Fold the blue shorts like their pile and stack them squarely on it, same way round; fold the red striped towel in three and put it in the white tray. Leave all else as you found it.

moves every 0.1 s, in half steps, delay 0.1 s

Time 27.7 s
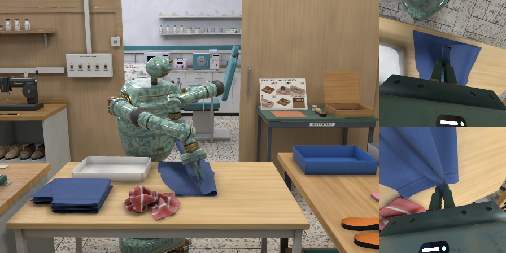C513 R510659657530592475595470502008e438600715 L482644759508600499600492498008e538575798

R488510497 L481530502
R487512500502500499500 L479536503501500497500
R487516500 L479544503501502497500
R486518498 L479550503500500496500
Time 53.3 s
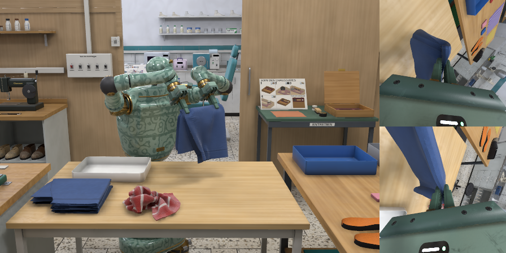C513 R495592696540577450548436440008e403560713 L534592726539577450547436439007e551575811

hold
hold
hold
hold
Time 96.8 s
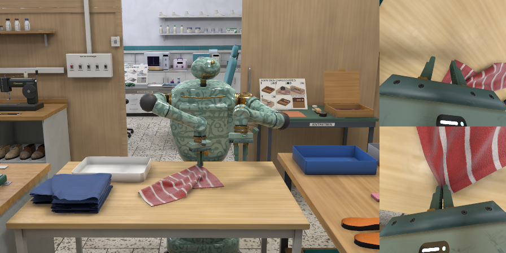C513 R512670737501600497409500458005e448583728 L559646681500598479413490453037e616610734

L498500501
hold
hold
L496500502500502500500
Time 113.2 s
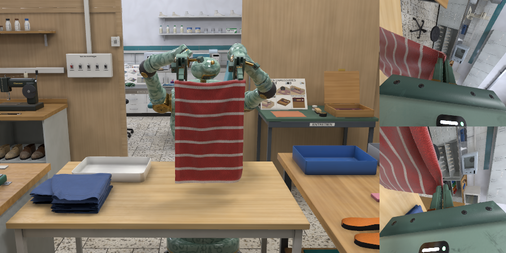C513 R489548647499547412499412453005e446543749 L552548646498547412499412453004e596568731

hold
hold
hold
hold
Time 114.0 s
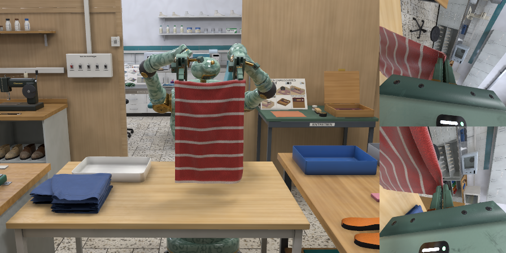C513 R489548647499547412499412453005e446543749 L552548646498547412499412453004e596568731

hold
hold
hold
hold
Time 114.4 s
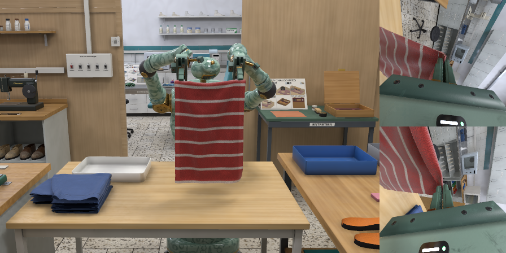C513 R489548647499547412499412453005e446543749 L552548646498547412499412453004e596568731

hold
R500504480496500500500 L499504479496500500500
R500512458494500501500 L499512456491500500500
R502520448494500501500 L498520450491500500500
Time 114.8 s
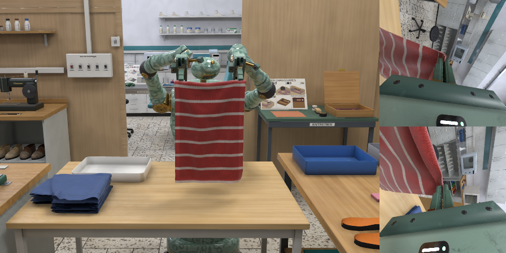C513 R489549643498545411499411455005e448545746 L552549641498545411499411455004e595569730

R503520454491500500500 L501520455489500501500
R500520467489500501500 L500520467489500501500
R498524477491500500500 L498524477491500500500
R498534487 L498534487494500501500
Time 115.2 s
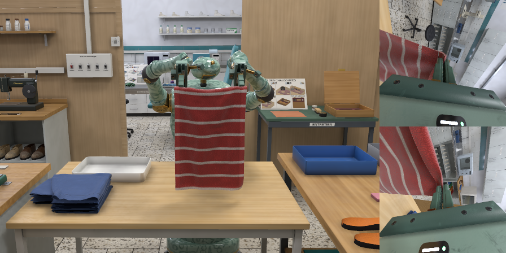C513 R489555635498540408500408460005e450550742 L552555633498540408499408460004e593574728

R500542500e486504498 L500542500498500501500
R502550514502500499500e478498506 L502550514503500501500
R501556526506500499500 L501556526507500501500
R498560532512500501500 L500560533511500499500
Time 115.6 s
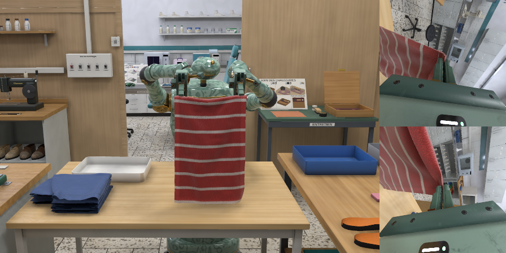C513 R489566636498541409499409459005e446550742 L552566635498541409499409459004e599581727

R497558537515500499500 L500558538515500499500
R499554549517500499500 L501554548518500500500
R500550560518500500500 L501550559518500500500
R499548569521500501500 L499550569520500500500
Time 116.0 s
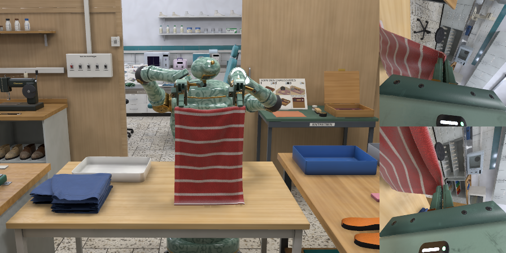C513 R489578646498551414499414449005e440549745 L552578645498551414499414449004e605586728

R499550573522500500500 L500550575522500500500
R499548578522500500500 L501548577524500500500
R500544580524500500500 L500546580526500499500
R500542580526502499500 L501542581528500498500
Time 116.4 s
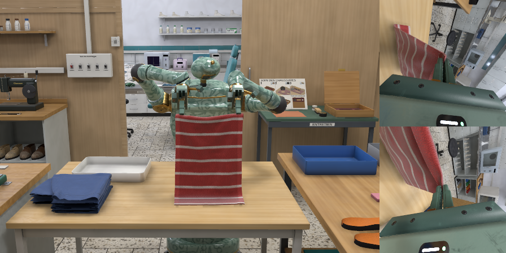C513 R490588662499564423499423436005e434547749 L552588661498563423499423437004e612587731

R500542580529502500500 L501542581530500499500
R501540581529500500500 L501540581530500499500
R501536581529500500500 L501536581530500499500
R498534580529500500500 L501534581530500499500
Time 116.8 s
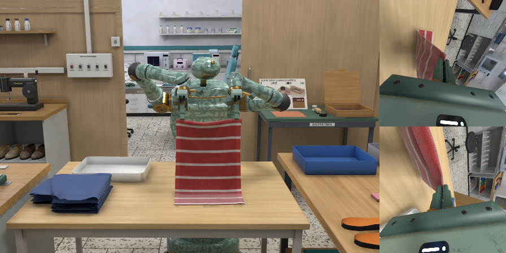C513 R490597679499578437498437422004e430546752 L553597678499577437498437423004e617583734

R500530580527500501500 L501532581529500500500
R502528574527500501500 L501528577527500501500
R501526572527500501500 L502524574527500501500
R501522568524500500500e494494510 L500522571527500501500
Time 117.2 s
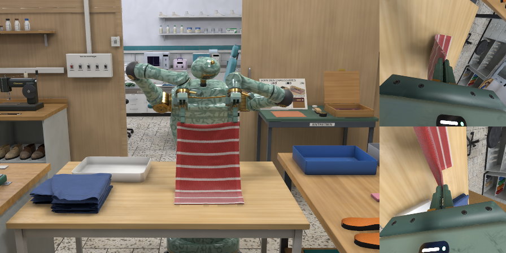C513 R490603695499588453498453412004e427545754 L553603694499588452498452412003e621579737

R500520566522500500500 L499520567526500499500
R501518564522500500500 L500518564524500500500
R501516559521500499500 L501516559521500499500
R500516555520500500500 L502514555520500500500
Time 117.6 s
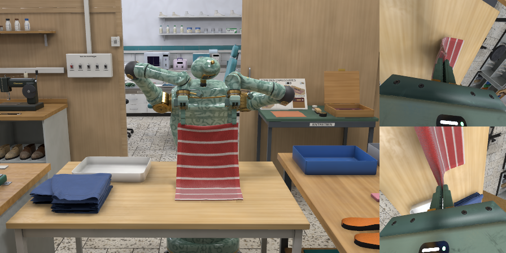C513 R491607709500594467498467406004e426545755 L554608707499594467498467406003e623575740

R499514554518500500500 L499512554520500500500
R501512548518500500500 L500512551518500500500
R500510547516500501500 L501512548518500500500
R500510547516500501500 L502510546515500499500
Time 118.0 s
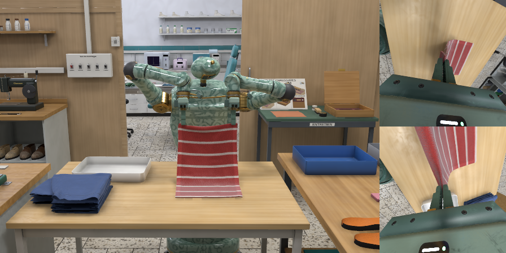C513 R491610719499598479498479402004e425546755 L554611718499598479498479402003e624573742

R500508542515500499500 L500508542515500499500
R499506527 L499504527
hold
hold
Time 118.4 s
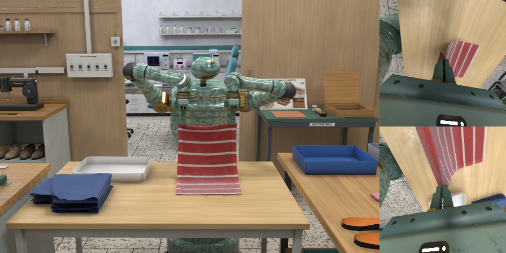C513 R491612725500599486498486401004e424546755 L554612723500599485498485401003e624572742

L500498500502500499500
hold
hold
L501500502
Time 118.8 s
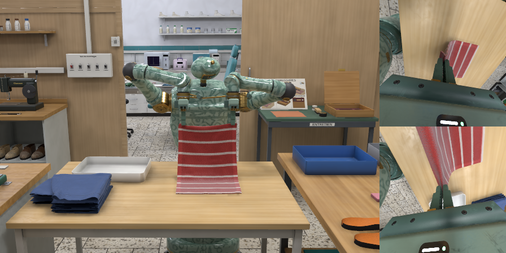C513 R491612725500599486498486401004e424546755 L554612723500599486498486401003e624572742

hold
hold
hold
hold
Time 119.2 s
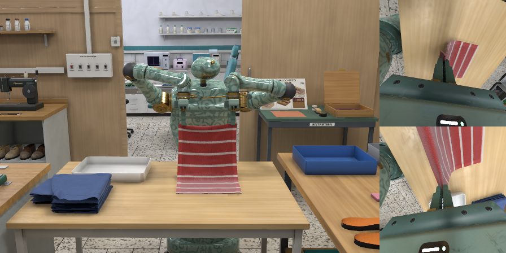C513 R491612725500599486498486401004e424546755 L554612723500599486498486401003e624572742

hold
hold
hold
hold
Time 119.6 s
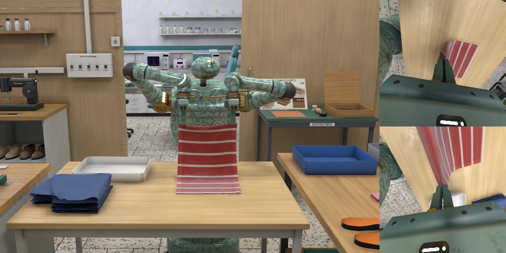C513 R491612725500599486498486401004e424546755 L554612723500599486498486401003e624572742

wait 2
R499516503504500500500 L497516504504500500500
R496534506507500501500 L496534506507500501500
R496544506509500500500 L496542506509500500500e500536487
R497544508508500498500e499518485 L497544508509500500500
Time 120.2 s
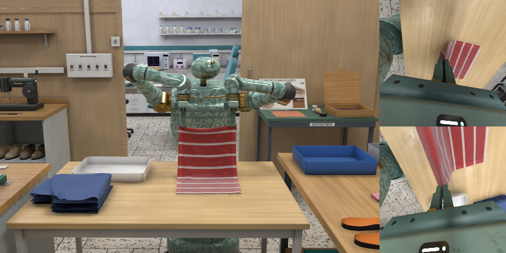C513 R490617725499599489498489401004e424549753 L553617724500599489498489401003e624576741

R496548511509500500500 L496548511509500500500
R497552512509500500500 L497552512511500499500
R499558516511500499500 L498558514513500500500
R499562516513500500500 L499562516513500500500
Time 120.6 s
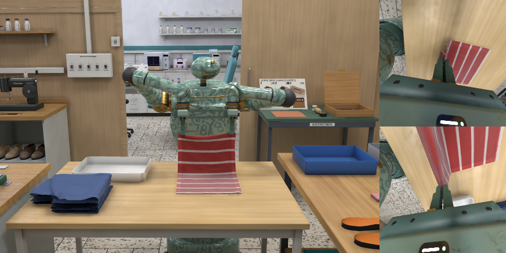C513 R490628727500600496498496400004e424554748 L553628726500600496498496400003e624584738

R500566518513500500500 L500564520513500500500
R501566517515500499500 L501564517513500500500
R501562502517500499500 L500562500516500501500
R500558480518500500500 L500558480520500500500
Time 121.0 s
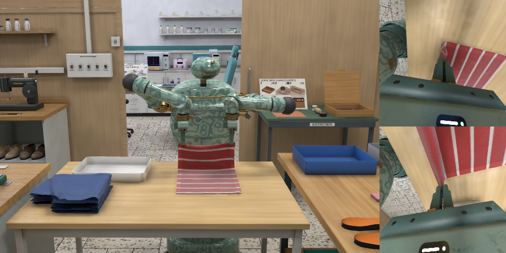C513 R490642731500600507498507400004e425563742 L553642729500600506498506400003e624594737

R498554463518500500500 L500552462520500500500
R500548453517500499500 L499548452518500500500
R499546452515500499500 L499546452513500500500e479542488
R499544456511500499500 L499544456511500499500
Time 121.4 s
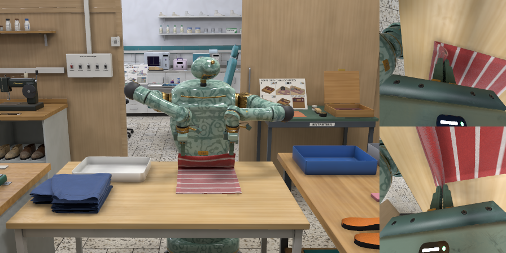C513 R490652723500598519498519402004e428570737 L553652722501598519498519402003e621600736

R499542461509500500500 L499542461509500500500
R500540467507500501500 L500538467507500501500
R501538473504500500500 L501538473506500499500
R500536476504500500500 L500536476504498500500
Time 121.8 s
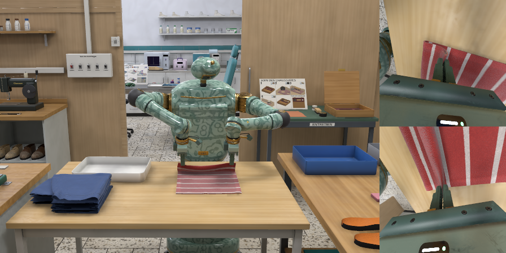C513 R490662715500596527498527404004e433579733 L552662713501596527498527404003e616607733

R500536480504500500500 L500536480504498500500
R499534485504500500500 L499534485504500500500
R500520491 L500520491
R501506497
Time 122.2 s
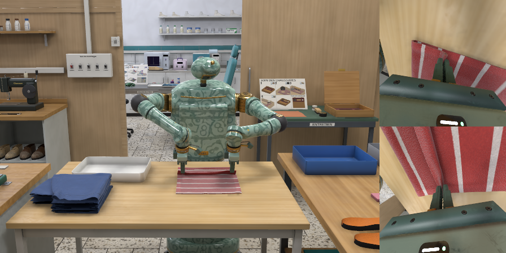C513 R490670710500595531498531405004e437585730 L552670709501595531498531405003e612612732

hold
hold
R499504489491500500500 L499504489494500501500
R500506480484500499500e499488503 L500506480487500500500
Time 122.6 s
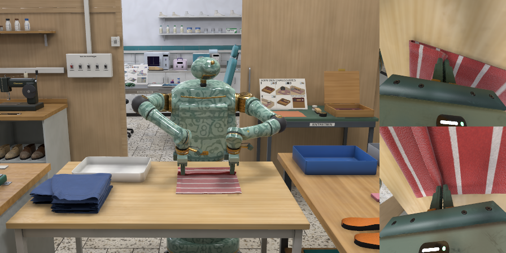C513 R490671709500595531498531405004e437586730 L553671708501595530498530405003e612613733

R500504487e501490502 L500504487489500501500
R500500496496500500500e500498500
L500502500
R500500500
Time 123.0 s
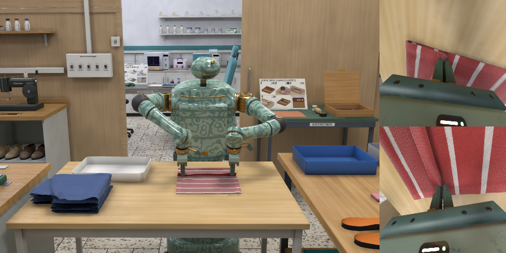C513 R490671707501597524498524403005e437584730 L552672706500597525498525403003e613614733

R500500500498500501533 L500500500497500499533
R499502494491500500500 L499500494491500500500
R499502485485500501500 L499502485485500501500
R500500482482500500500 L500502480482500500500
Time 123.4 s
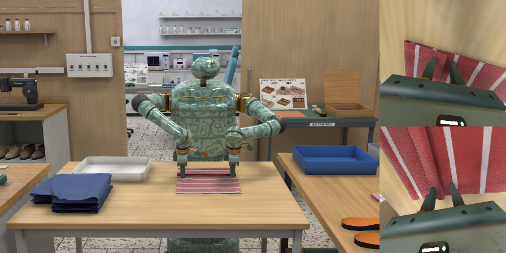C513 R489672706500598520498520402038e437584730 L552672705500598521498521402036e613614733

R501500484482500500500 L500500482482500500500
R499500489 L499498489
L499498498496500500500
hold
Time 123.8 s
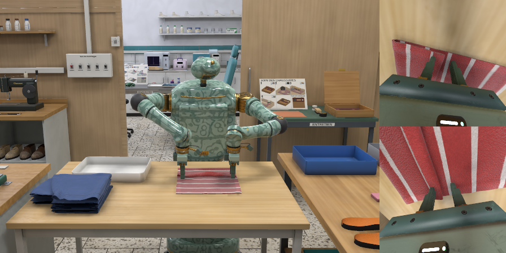C513 R489672703500599511498511401038e436583731 L552672701500599511498511401036e614615734

hold
L500500500
hold
R500500500 L499500498
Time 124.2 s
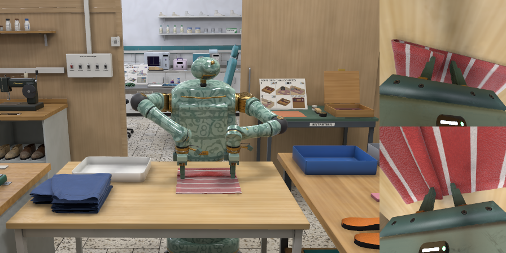C513 R489672703500599511498511401038e436583731 L552672701501599511498511401036e614615734

R501500488497500499500 L499500489498500501500
R500500476494500501500 L500500478494500501500
R501500469494500501500 L501500469493500499500
R501500464491500500500 L501498464493500499500
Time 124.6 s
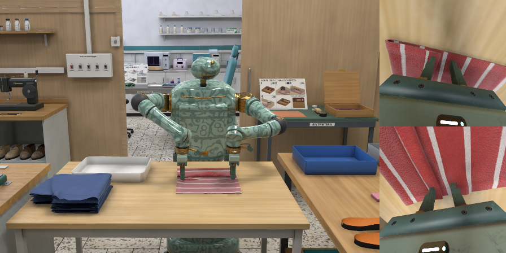C513 R489672699500600508498508400038e437583731 L552672698500600508498508400036e613615734

R499498461491500500500 L499498461491500500500
R498496459489500501497 L498496459489500501500
R501492460489500501496 L499492461489500501500
R500488462489500501500 L500488462489500501500
